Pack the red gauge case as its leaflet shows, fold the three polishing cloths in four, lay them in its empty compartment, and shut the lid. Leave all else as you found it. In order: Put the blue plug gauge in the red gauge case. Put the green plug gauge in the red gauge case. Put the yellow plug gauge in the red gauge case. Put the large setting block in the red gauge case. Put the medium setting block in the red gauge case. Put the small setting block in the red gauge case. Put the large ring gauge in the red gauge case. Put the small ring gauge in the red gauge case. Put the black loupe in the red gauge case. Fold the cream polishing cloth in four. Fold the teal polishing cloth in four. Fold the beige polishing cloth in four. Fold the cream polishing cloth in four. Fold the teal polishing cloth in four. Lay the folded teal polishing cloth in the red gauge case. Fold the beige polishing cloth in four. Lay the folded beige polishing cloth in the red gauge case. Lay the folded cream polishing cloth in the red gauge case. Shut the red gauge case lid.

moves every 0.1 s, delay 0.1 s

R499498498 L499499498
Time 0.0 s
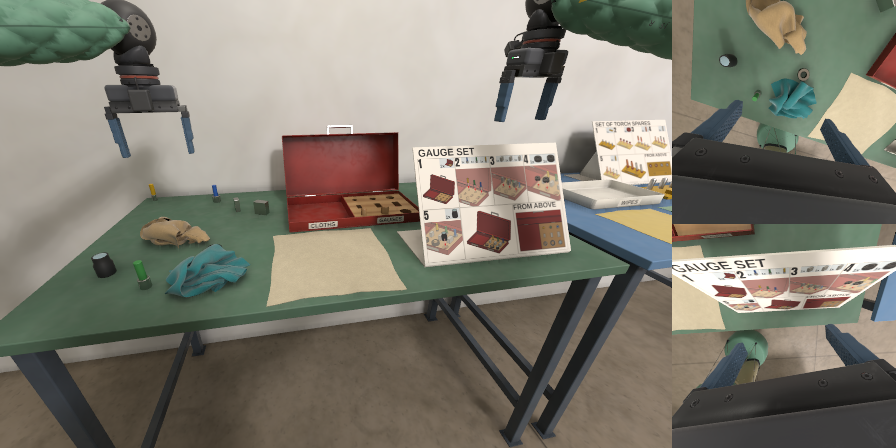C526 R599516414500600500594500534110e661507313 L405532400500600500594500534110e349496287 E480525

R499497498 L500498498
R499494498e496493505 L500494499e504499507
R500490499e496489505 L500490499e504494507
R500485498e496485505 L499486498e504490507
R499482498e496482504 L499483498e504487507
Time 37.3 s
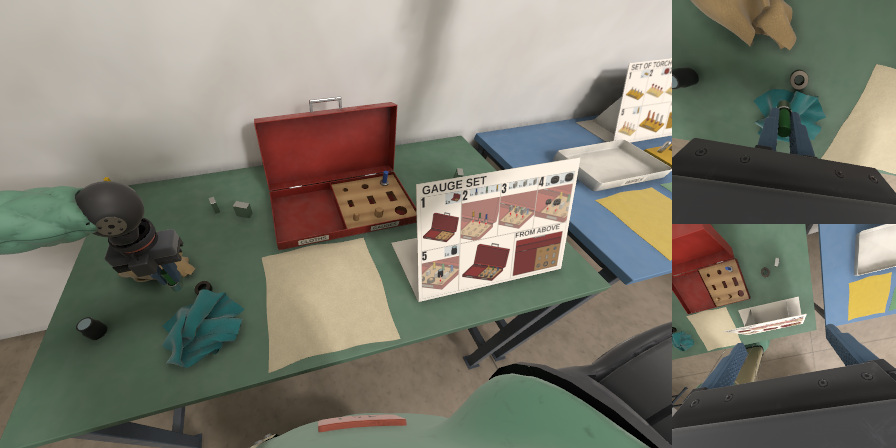C549 R617508407500600500597500525110e669499300 L412636331500600500597500525015e311546264 E486549

L534496534
L535497534e529497557
L535498534e530496554
L535498534e530499550
L537499533e531502548
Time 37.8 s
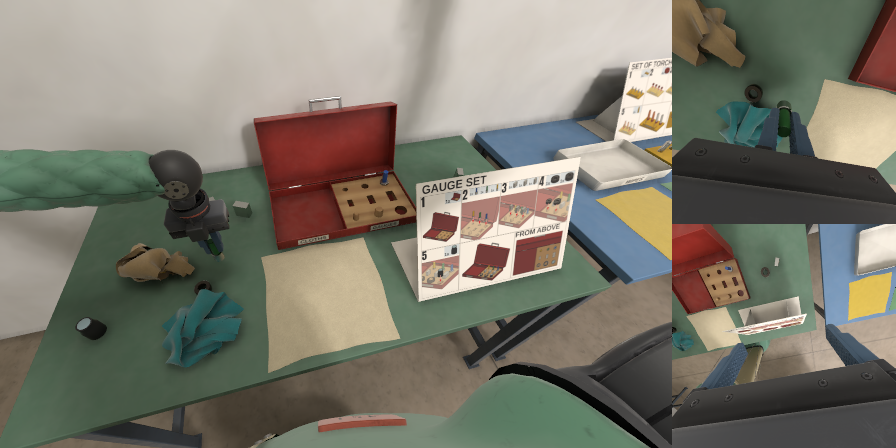C549 R617508406500600500597500525110e669499300 L431635350500600500597500525015e325544292 E486549

L537499532e535504547
L537500532e535504544
L536500531e536505541
L537499533e539504541
L536499532e539505538
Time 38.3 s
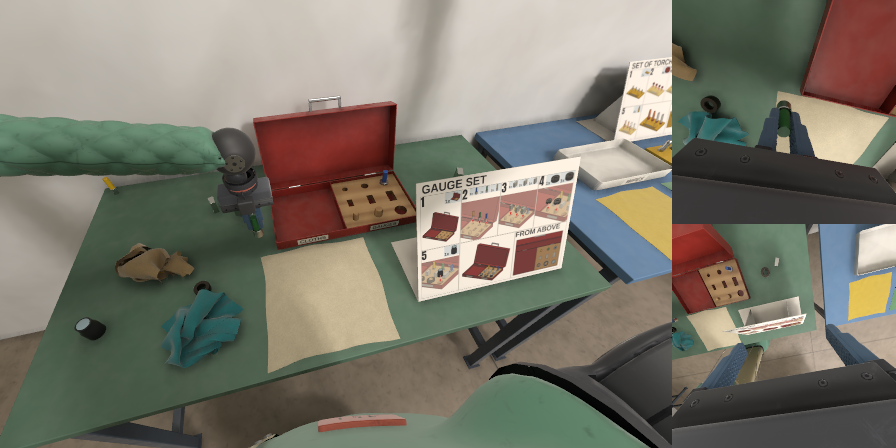C549 R616507406500600500597500525110e668499299 L452635368500600500597500525015e343545314 E486549

L535500531e539506535
L536500531e540506533
L536499532
L536498532
L536499532
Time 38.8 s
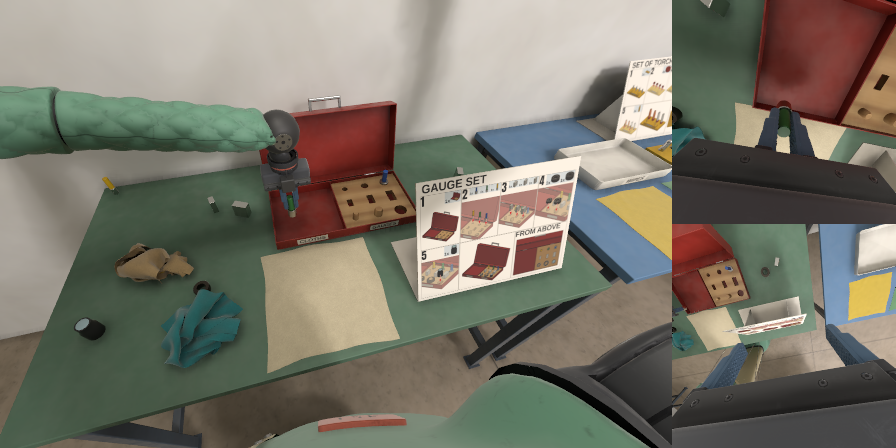C549 R616507406500600500597500525110e668498299 L472635386500600500597500525015e363546330 E486549

L536500531e545507527
L537499532
L536499532
L535500532
L536500533e551510521
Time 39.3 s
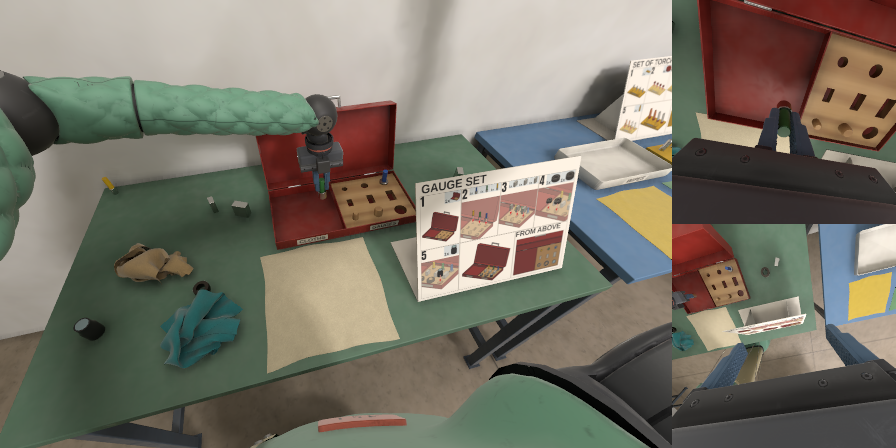C549 R616507406500600500597500525110e668498299 L492636404500600499597500525015e385550342 E486549

L536499532e552508520
L537499532e554510517
L535501530
L533503529
L530507526
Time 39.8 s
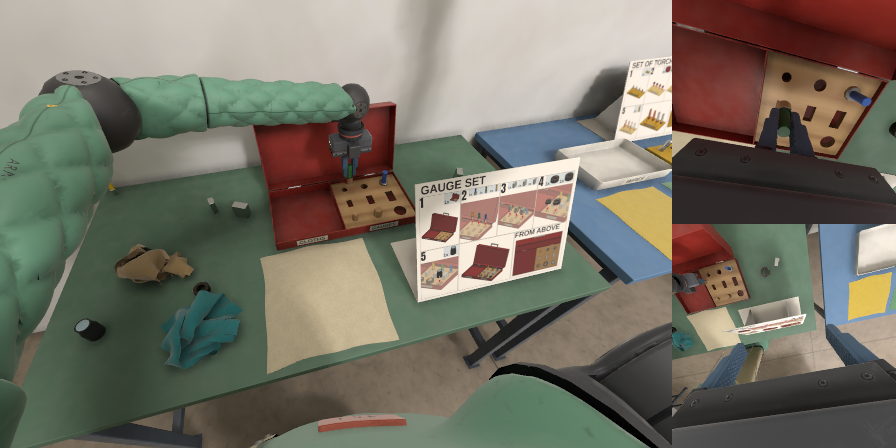C549 R616508405500600500597500525110e667499299 L511638422500600499597500525015e409554350 E486549

L523512521
L519516517e541518504
L513518511
L509517507
L504514504
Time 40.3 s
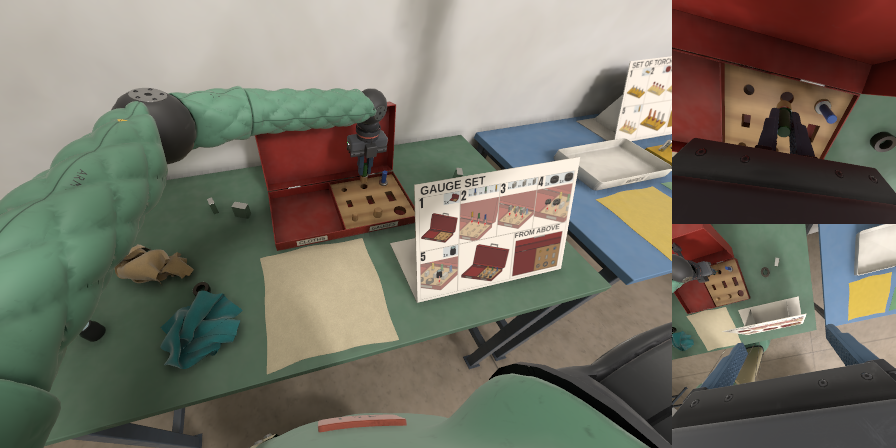C549 R615508405500600500597500525110e667499299 L521647430500600500597500525015e424562351 E486549

L502511500
L499506499
L499502499
hold
hold
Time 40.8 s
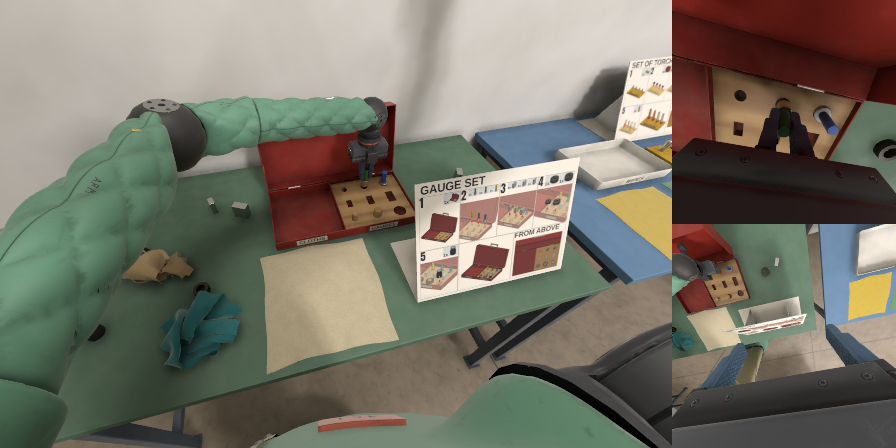C549 R615508405500600500597500525110e667499299 L522651431500600500597500525015e426564351 E486549

hold
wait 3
L498497498
hold
hold
hold
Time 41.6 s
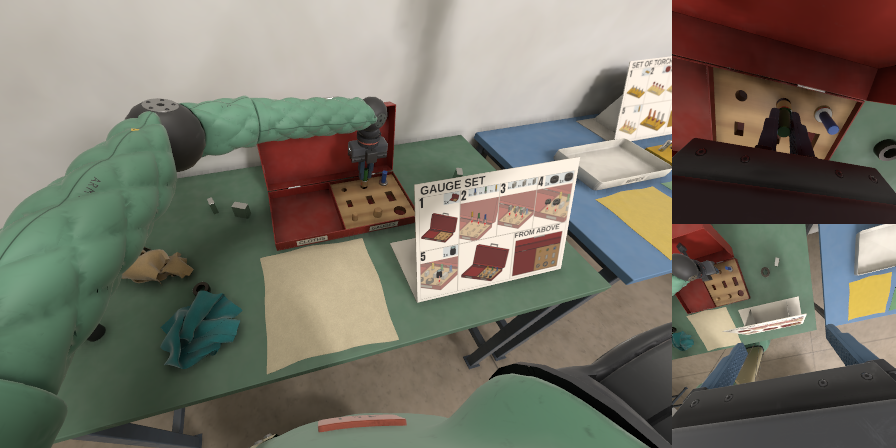C549 R615508405500600500597500525110e667499299 L521651431500600500597500525015e426564351 E486549

L500499499
hold
L499500498
L499501498
L499503499
L499503499
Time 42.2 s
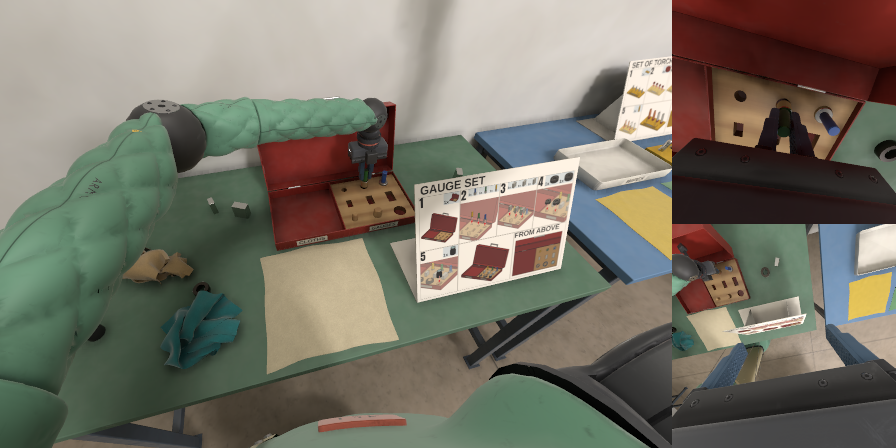C549 R615508405500600500597500525110e667499299 L522652431500600500597500525015e426565351 E486549

L499503498
L499503498
hold
L499500499
hold
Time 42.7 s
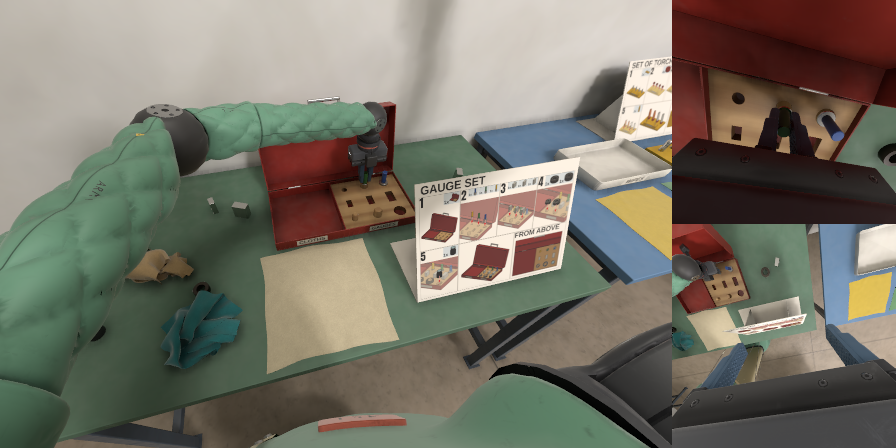C549 R615508405500600500597500525110e667499299 L521655431500600500597500525015e427567351 E486549

hold
hold
L499499499
L499501499
L499503498
L499503498
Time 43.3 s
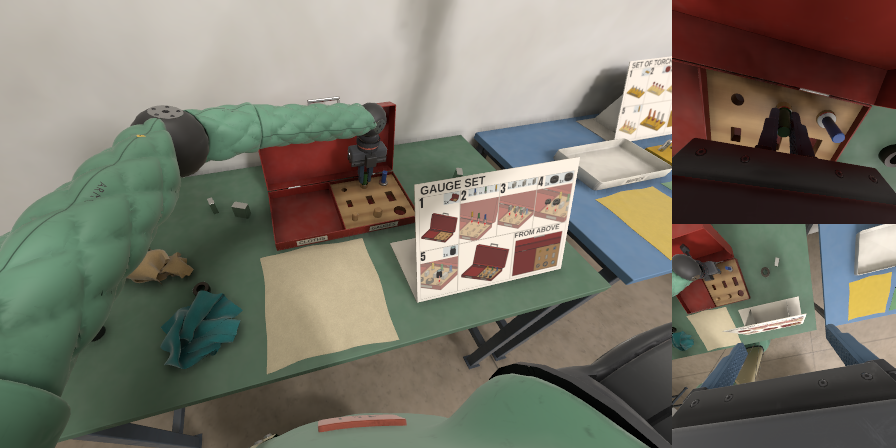C549 R615508405500600500597500525110e667499299 L521656431500600500597500525015e427568351 E486549

L499502499e513505500
L500501499
hold
hold
hold
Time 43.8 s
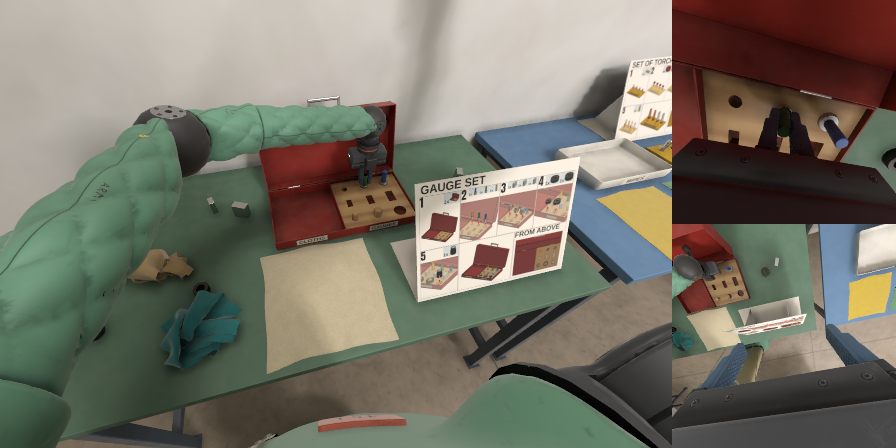C549 R615507405500600500597500525110e667498299 L521657431500600500597500525015e427567351 E486549

hold
hold
hold
L500499498
hold
hold
L500499498500500500521
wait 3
L499498499
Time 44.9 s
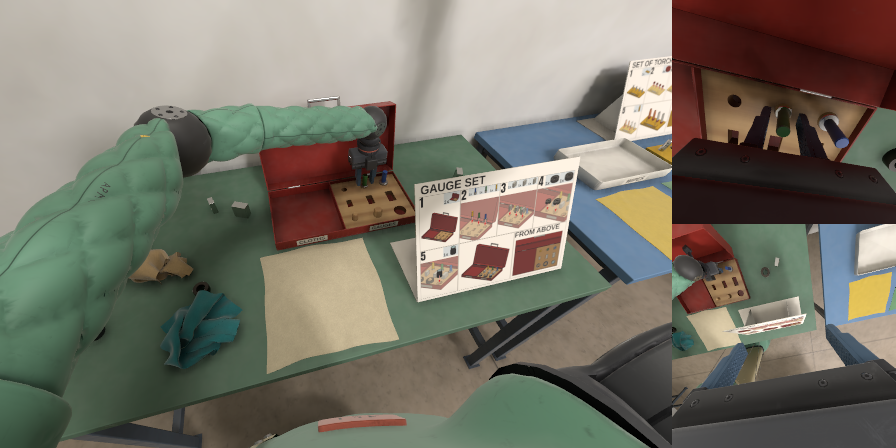C549 R615507405500600500597500525110e667498299 L522657431500600500597500525036e427567351 E486549

hold
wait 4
L499494498
L499488498
L498480497
L495475495
